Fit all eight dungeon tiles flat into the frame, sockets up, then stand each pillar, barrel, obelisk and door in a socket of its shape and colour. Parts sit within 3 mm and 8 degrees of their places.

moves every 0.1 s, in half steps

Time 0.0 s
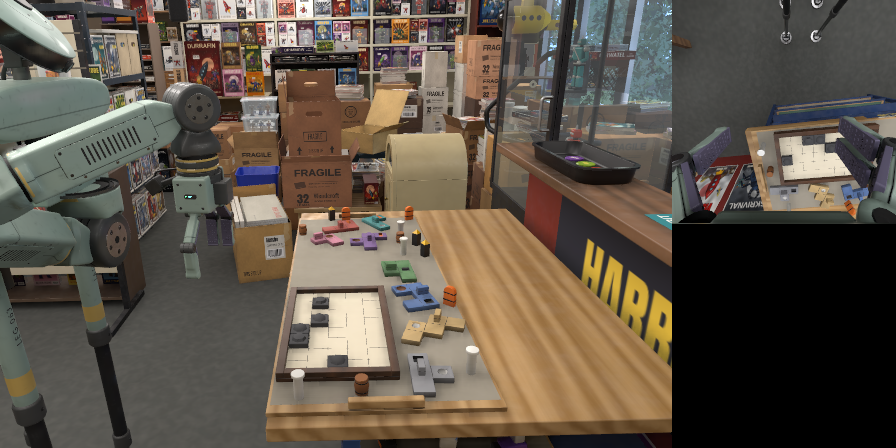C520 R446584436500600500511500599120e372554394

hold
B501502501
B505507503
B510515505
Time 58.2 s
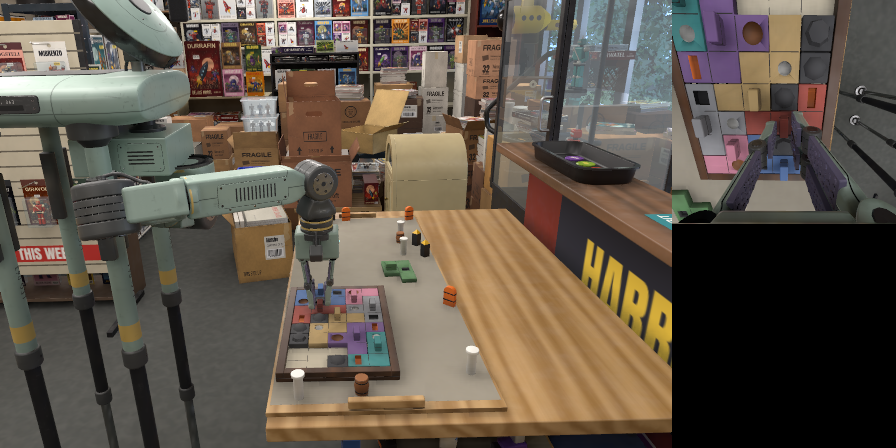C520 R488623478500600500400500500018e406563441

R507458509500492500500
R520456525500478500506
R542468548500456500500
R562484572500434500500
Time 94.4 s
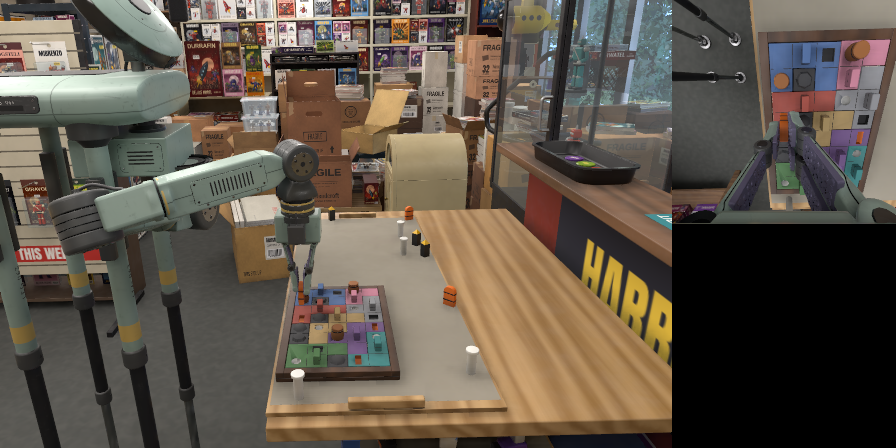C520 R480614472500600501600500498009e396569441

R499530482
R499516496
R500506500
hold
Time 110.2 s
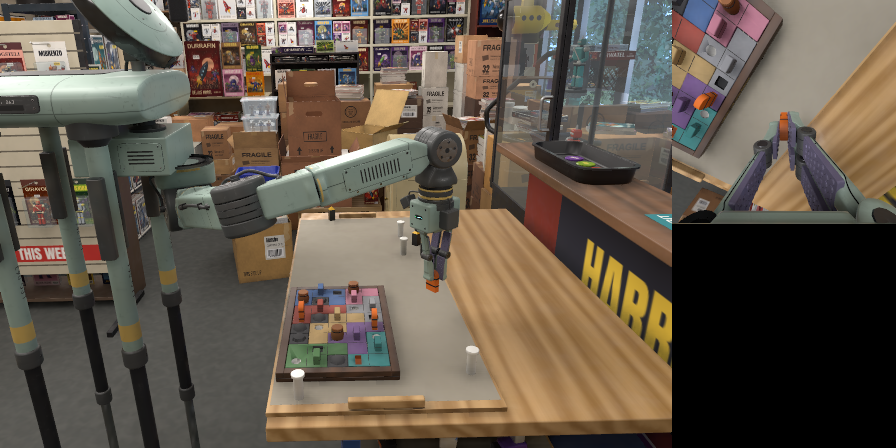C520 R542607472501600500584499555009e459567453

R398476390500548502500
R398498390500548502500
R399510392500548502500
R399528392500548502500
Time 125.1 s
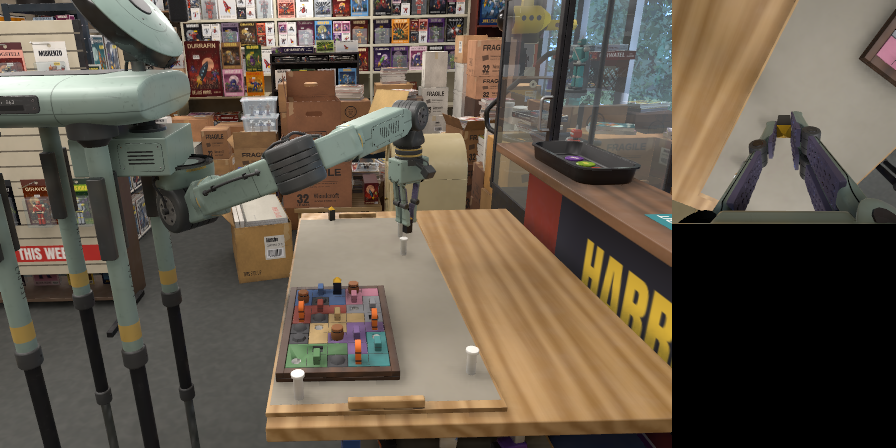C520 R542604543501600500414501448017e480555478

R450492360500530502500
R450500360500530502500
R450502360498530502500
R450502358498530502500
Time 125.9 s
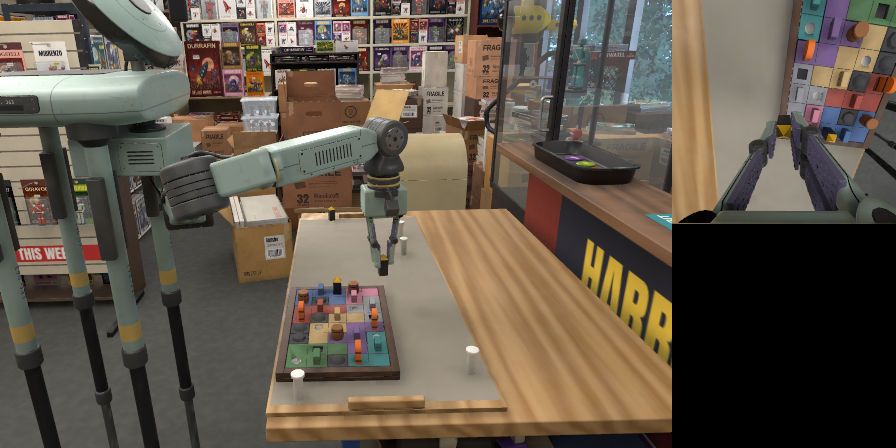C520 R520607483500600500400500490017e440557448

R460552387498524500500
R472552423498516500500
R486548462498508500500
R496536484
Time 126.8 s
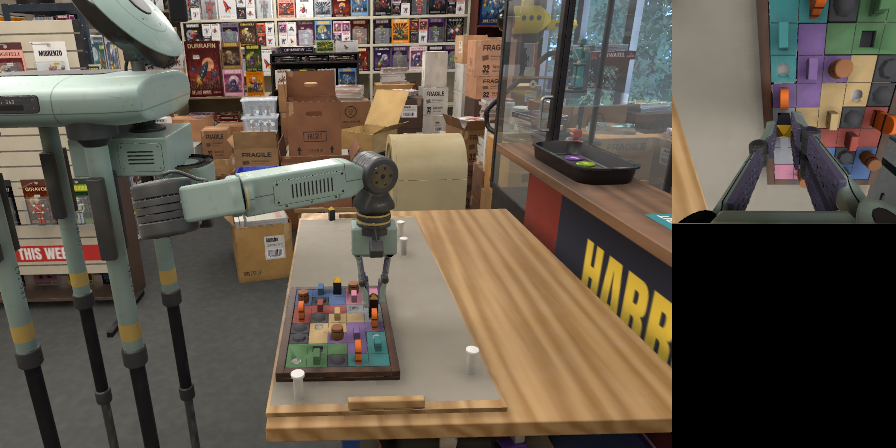C520 R515618469500600500400500501017e429563443

R500506500500498500500
R500508500
R500510500
R500510500
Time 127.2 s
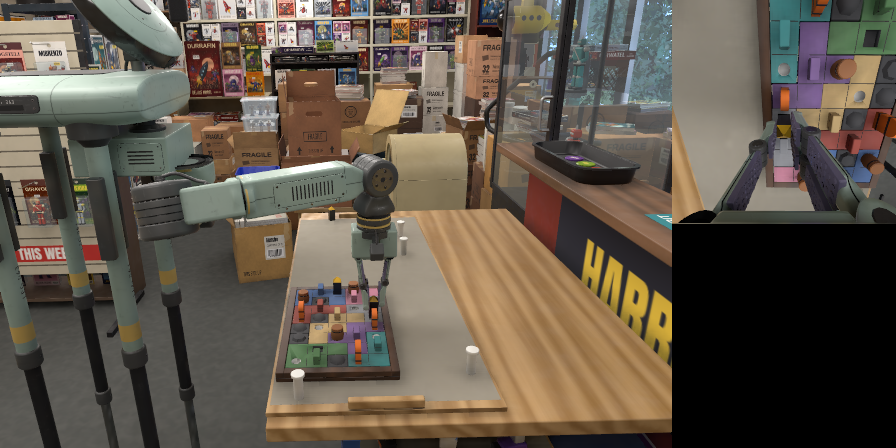C520 R515620469500600500400500500017e429564442

R500510500
R500510500
R500510500
R500508500
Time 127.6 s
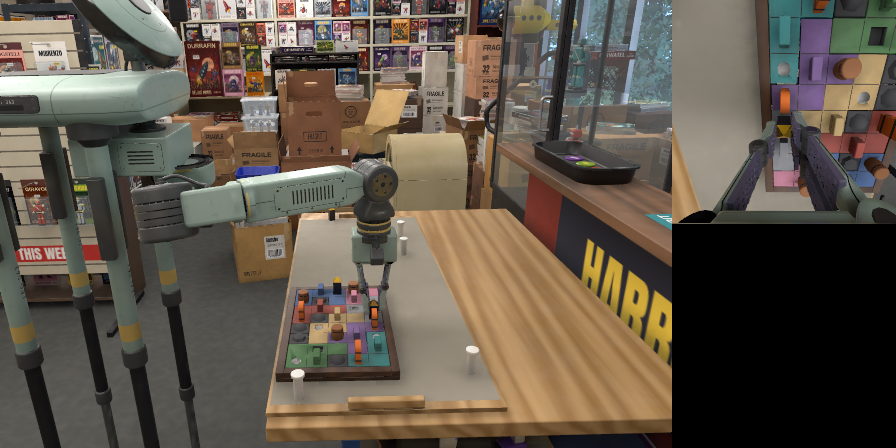C520 R515622469500600500400500500017e429565442

hold
hold
R500502500500500500510
R500502500500500500507
hold
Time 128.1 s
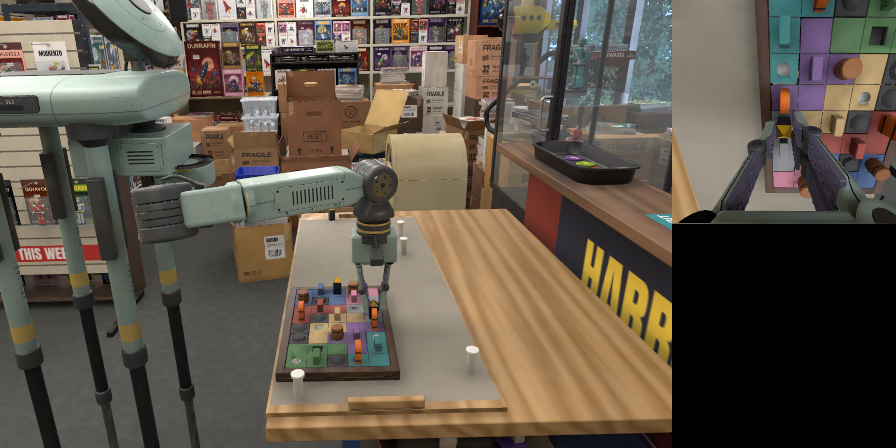C520 R515622469500600500400500500022e429565442

hold
R500492500
R500478500
R499464506500498500500
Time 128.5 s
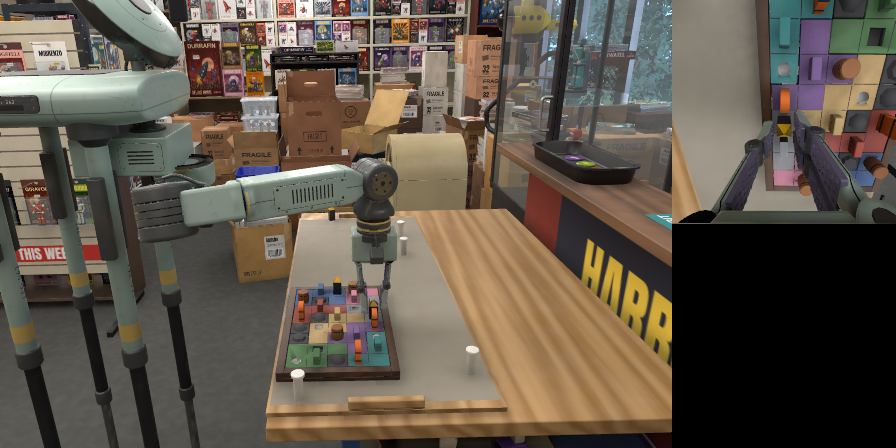C520 R515621469500600500400500500024e429564442

R498454514500494500500
R496456541500486500506
R489470576500474500500
R485486612500462500500e532494509
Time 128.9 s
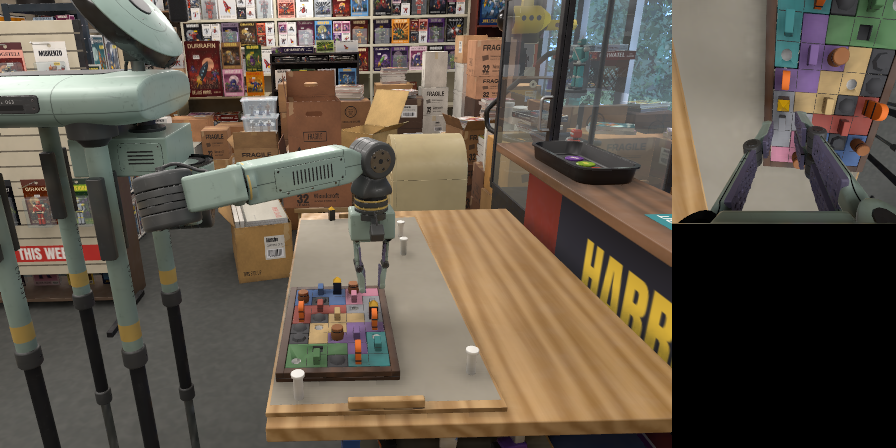C520 R514613477501600500400501490030e430560444

R482496632500456500500e547498513
R481500642500452502500e559498517
R482500644500450502500
R482500644502450500500
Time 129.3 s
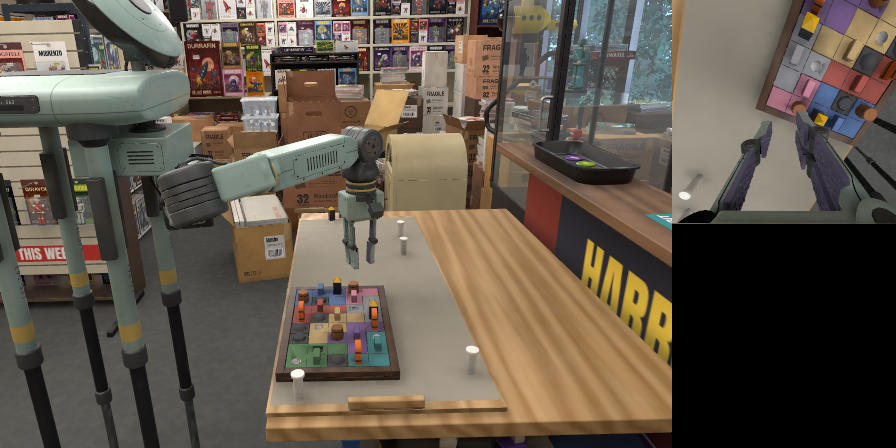C520 R511612505500600499409500459030e442559448

R480500649502450500500
R480500647500450500500
R481500642500452500500e597494562
R482500644502452500500
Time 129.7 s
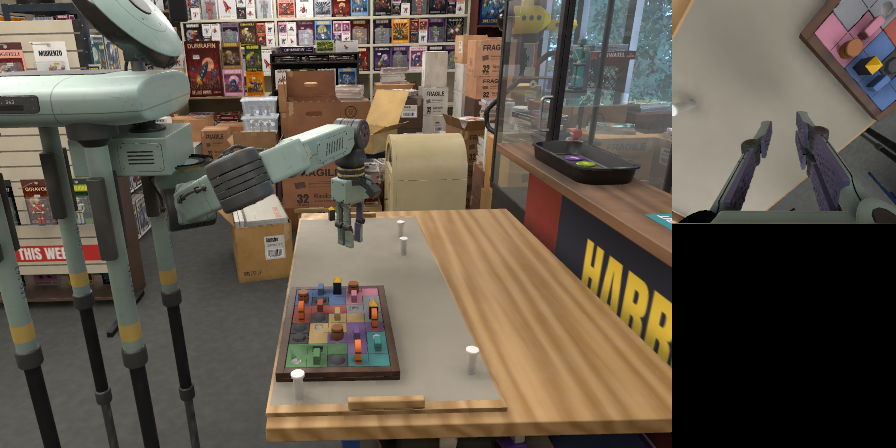C520 R507612531500600499426500433030e460556458

R482502644502452502500
R482500646502450502500
R482500644502450500500
R482500646502450500500e594524615
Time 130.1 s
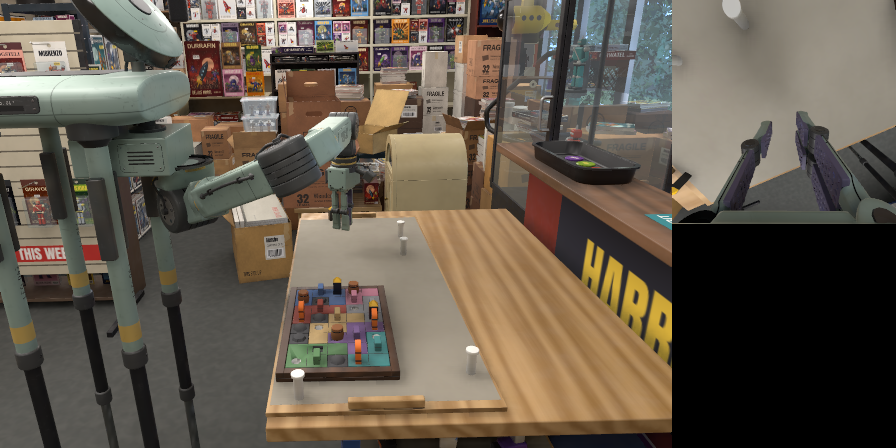C520 R503612564500600499457499410030e479554478

R482500646502452500500e592540626
R482504644502452500500e575532630
R482508644502452500500
R480512645502452500500
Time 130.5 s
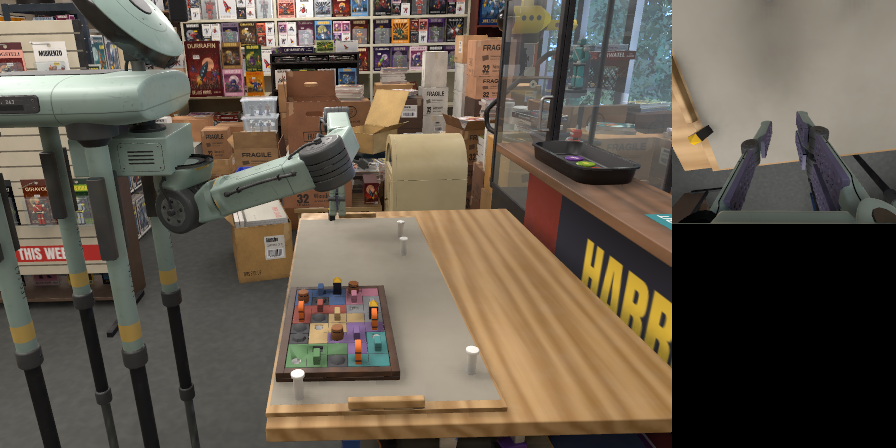C520 R499613594500600499491499400030e495560505

R482514644502452500500
R483516638502452500500
R486516623502458498500
R490514595502468498500
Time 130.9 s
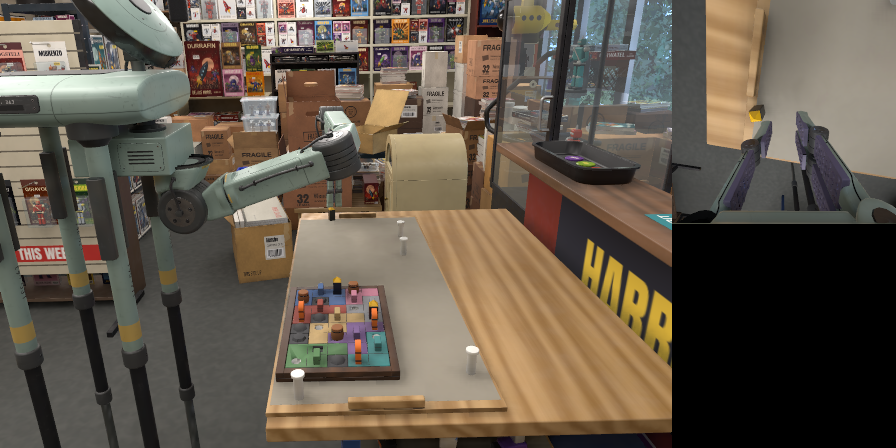C520 R495615620499600499521499402030e499562533

R495510559502480500500
R500506528502490500500
hold
hold
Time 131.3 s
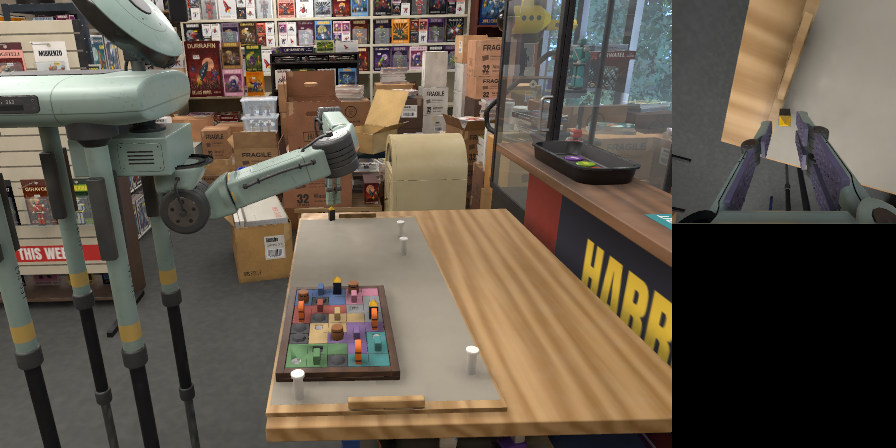C520 R494617631500600499533500406030e498564541

hold
hold
hold
R502500498
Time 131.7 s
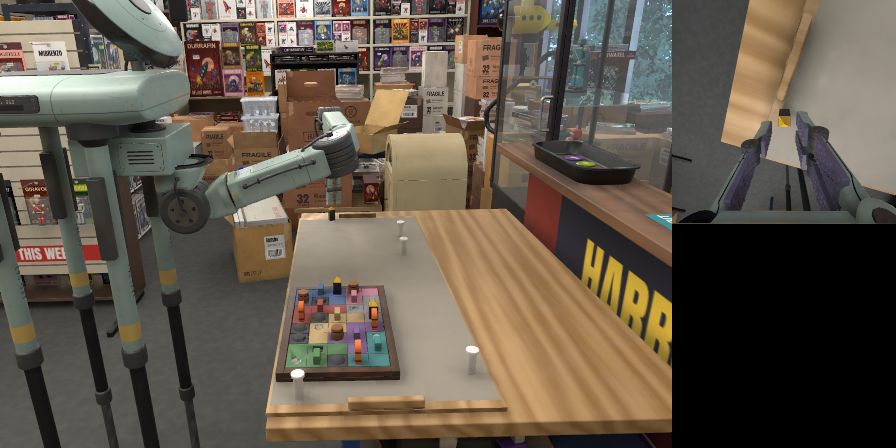C520 R494617631500600500533500406030e498564541

hold
hold
hold
R500510500
R498522498500502500500
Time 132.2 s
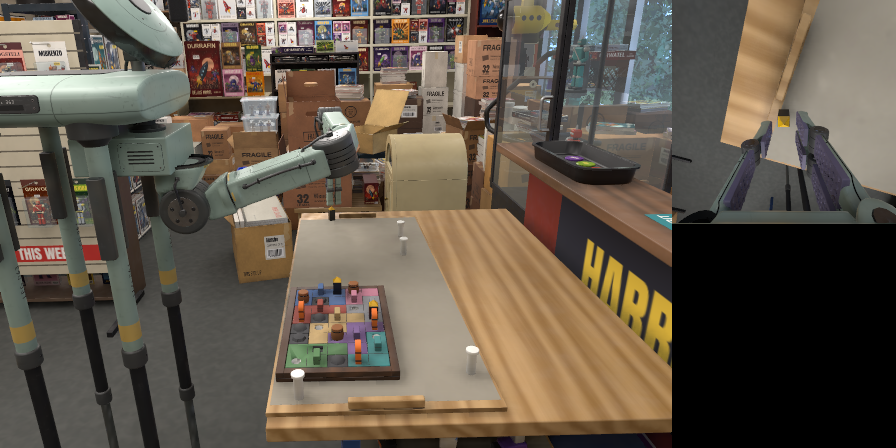C520 R494618630500600500533500406030e498564540

R500536498
R500540500500500500478e506524501
R500530500e506522499
R498514500500500500500
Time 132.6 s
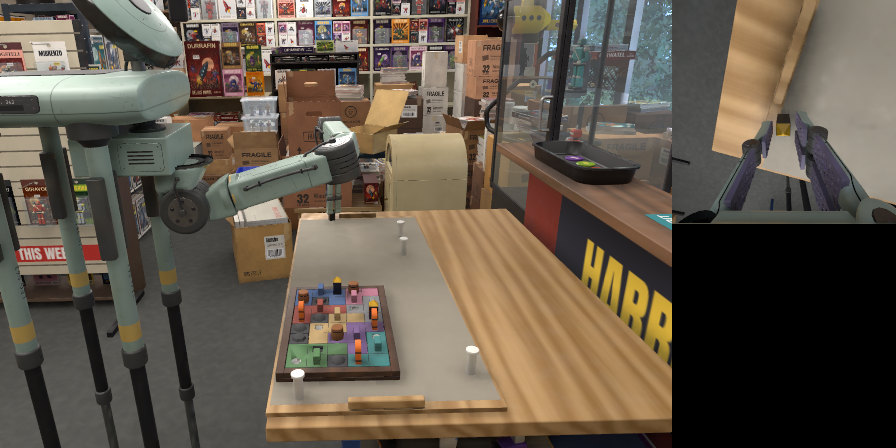C520 R494625630500600500533500406026e499568540

hold
hold
hold
hold
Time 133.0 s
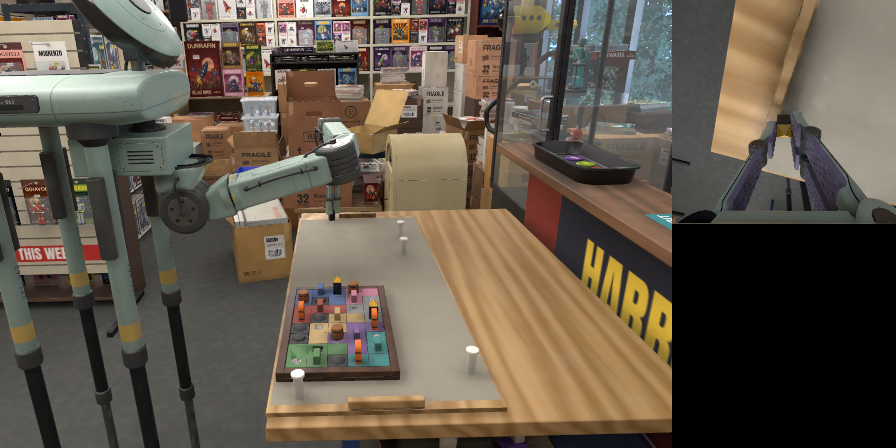C520 R494625630500600500532500405017e500568540

hold
R500502502
hold
hold
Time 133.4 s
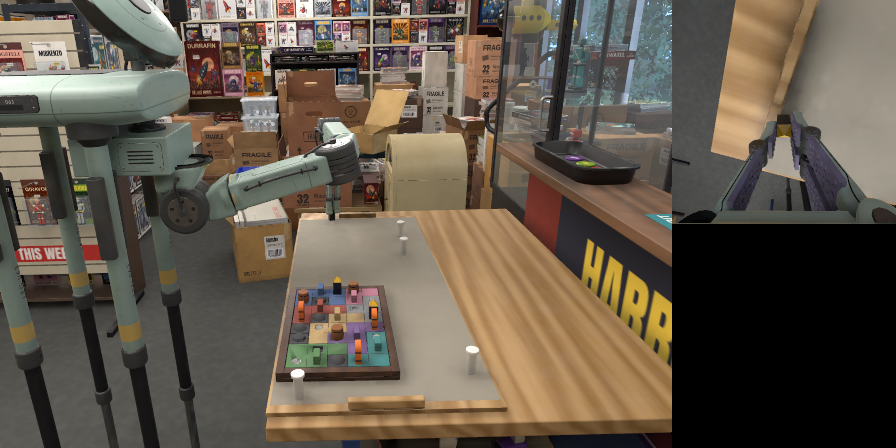C520 R494625630500600500532500405017e499568540

R500486500
R499468494
R500448472500494500500
R498438446500488500500
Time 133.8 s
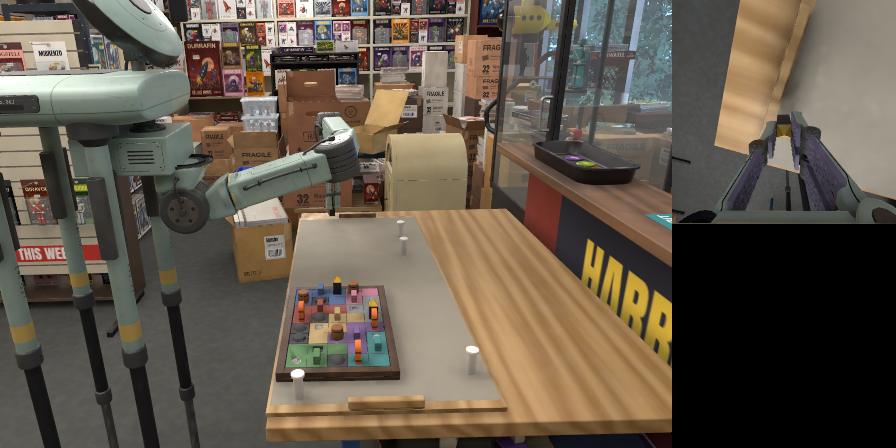C520 R494619628500600500534500406017e499565538

R499438411500484500500
R496444383500478500500
R496466367498476502500
R495486361498474502500e486516369
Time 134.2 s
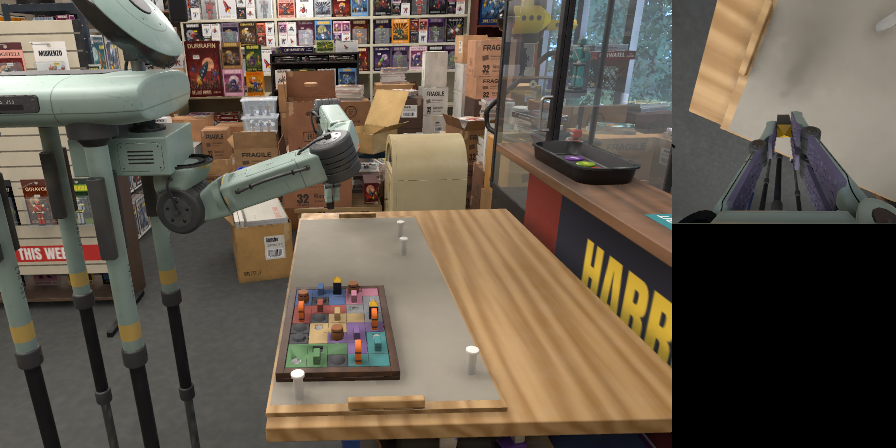C520 R493608607501600501547500412017e498561517

R495500363498474502500e478528372
R497502359498472500500e465524366
R497500361498474500500e445500365
R497500361498474500500e433502367
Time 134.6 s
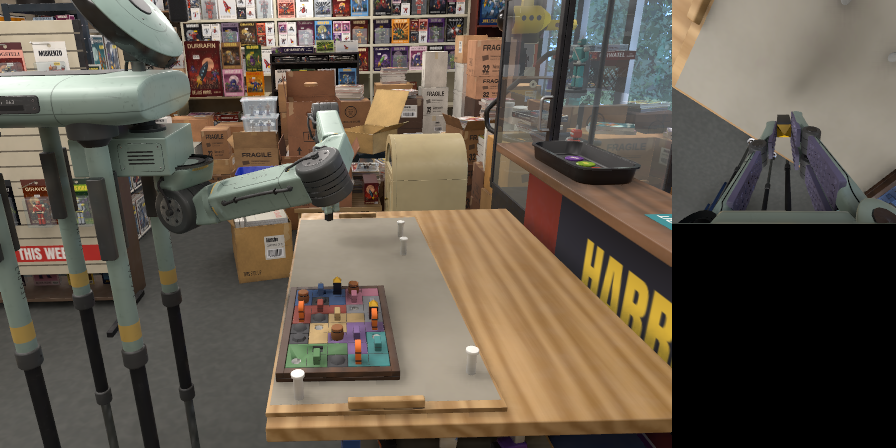C520 R492608579501600501562500422017e491564490

R495500359498474502500e415496369
R497500359498472502500e402498375
R495500361498474500500e387492386
R495502359498474500500e374494394
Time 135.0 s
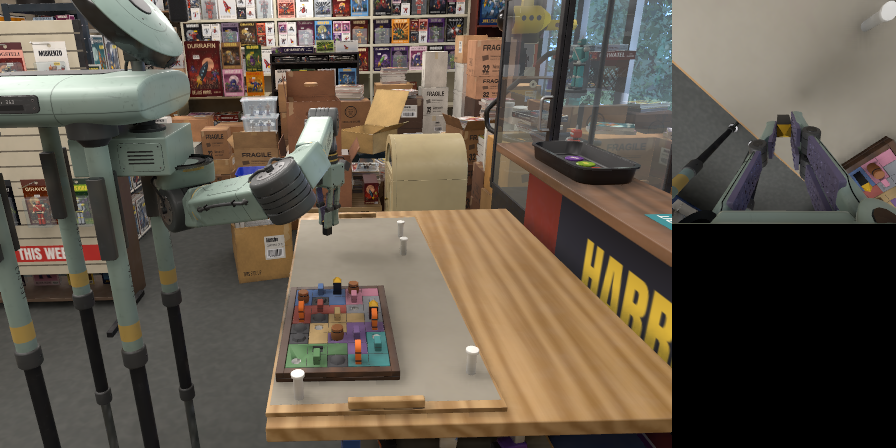C520 R492608554501600501574500433017e471564464

R495500361498474500500e373500408
R497500363498472502500e367498421
R497500361498472500500e365502436
R497500359498474500500e365504448
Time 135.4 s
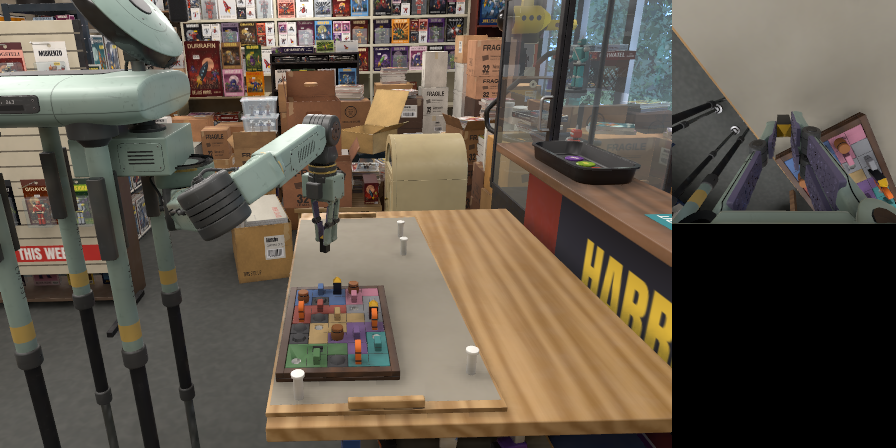C520 R491608526500600501585500448017e444565447

R497500361498474500500e369498463
R497500363498474500500e379498476
R497500359498474500500e387494487
R495502361498474500500e404504492
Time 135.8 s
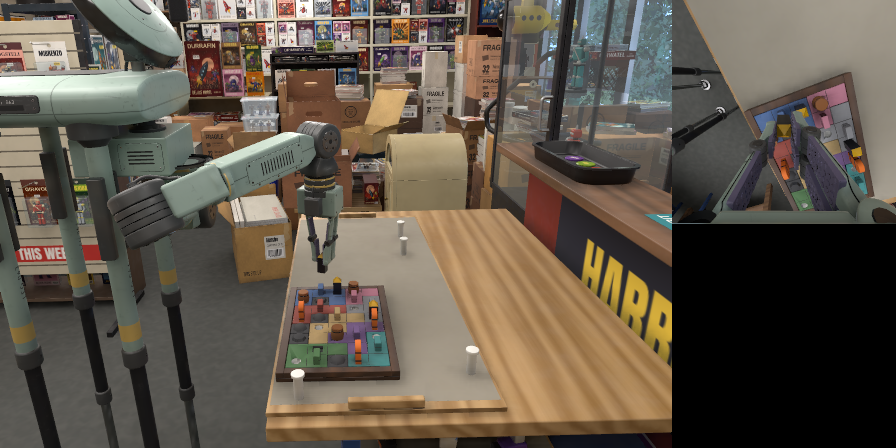C520 R490608495500600501594500466017e419565441

R497510361498474500500e413498499
R497518361498474500500e431512498
R497526361498474500500e440502503
R498532367498474500500e454506503
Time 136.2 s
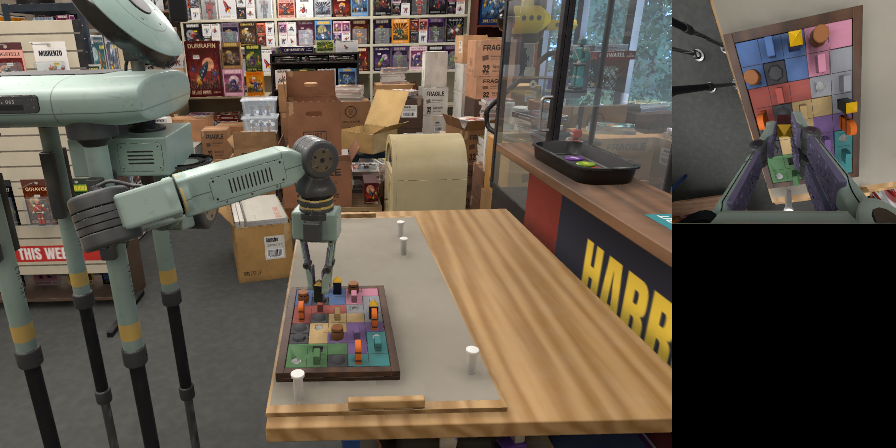C520 R489612466500600501599500484017e404566441

R499534375498476498500e468514501
R499532389498478498500e481532495
R498524423498486500500e491524495
R502514457498492500500
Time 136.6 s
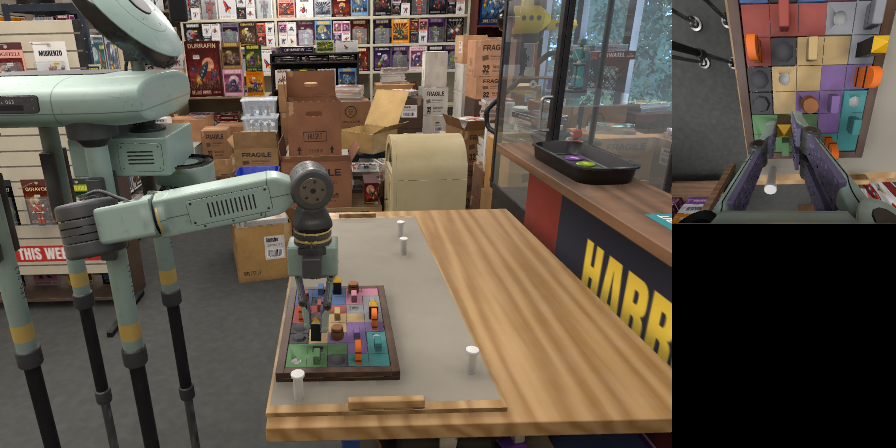C520 R488618444500600501600500498017e399571440

R504506485
hold
hold
hold
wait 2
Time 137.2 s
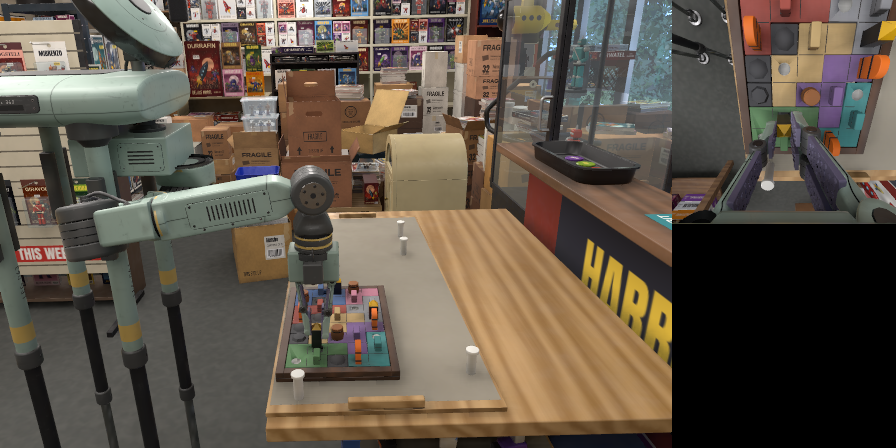C520 R488618442500600500600500500017e399571440

R500504500500500498500
R500506502499500496500
R500508502
R500510500
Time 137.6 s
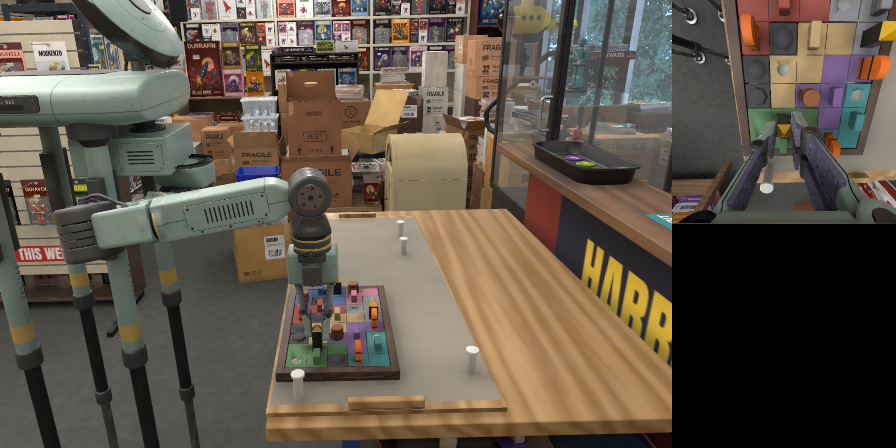C520 R488620442502600499600498500017e398572440

R500510500
R500510500
R500510500
R500510500
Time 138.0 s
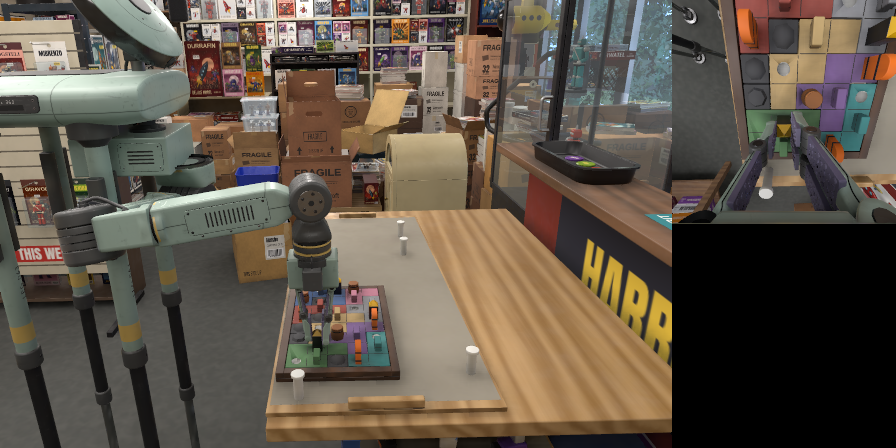C520 R488622442502600499600498500017e398573440

R500506500
hold
hold
R500502500500500500510
R500502500500500500507
